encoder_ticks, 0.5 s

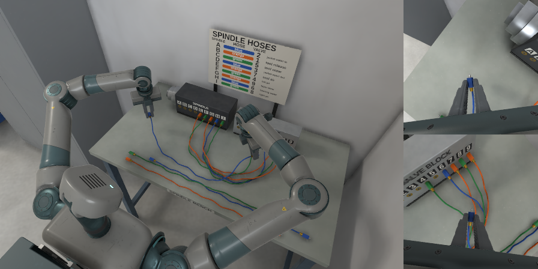R joints 119 45 -103 102 -83 97 -79, 622 -312 106, 16 -19 -97, -74 -67 1, 14. L joints 114 37 -98 95 100 -98 101, 640 236 106, 11 12 -99, 70 -71 -1, 15. Torso joints 510. Base. Camera -85 -398 1006, 60 29 -75, 43 -90 0
3402,2559,872,3207,1102,3150,1154,14,3350,2467,934,3129,3190,939,3198,15,510,0,0,2048

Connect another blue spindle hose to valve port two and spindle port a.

3322,2446,921,3030,1069,3052,721,0,3282,2355,974,2915,3143,998,2714,0,510,0,0,2048
